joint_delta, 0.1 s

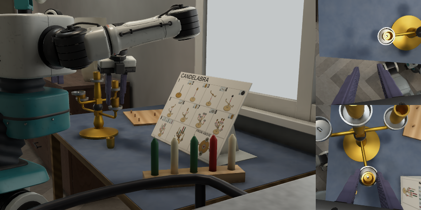R joints 105 36 -98 122 -86 72 27, 386 -55 154, 13 22 -97, 86 -51 0, 39. L joints 105 62 -86 120 -76 101 -131, 374 261 208, 0 0 -100, -19 -98 0, 44. Torso joints 260. Base. Camera -581 -980 401, 78 59 -19, 60 -80 0

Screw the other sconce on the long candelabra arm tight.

R510443494445544557491500 L500500500500500500500500 B500500500
